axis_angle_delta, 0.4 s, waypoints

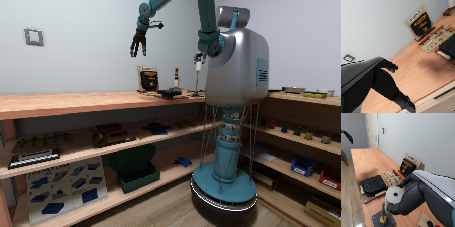R 406 -103 1103, -26 43 -87, 88 48 -3, 29, tips 15 15 124, 15 74 125, 6 45 63. L 351 510 1097, 0 0 -100, -100 0 0, 96, tips 15 12 123, 21 -106 124, 4 -106 125. Base. Camera -470 998 996, 71 -66 -24, -67 -74 5

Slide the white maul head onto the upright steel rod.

right position: -1.4 2.8 -0.5; gripper: 1.4; thumb: 0.2 2.7 -0.6; index: 0.3 -2.6 -0.7; middle: 0.0 0.0 0.0
left position: 0.0 0.0 0.0
base: 0.0 0.0 0.0
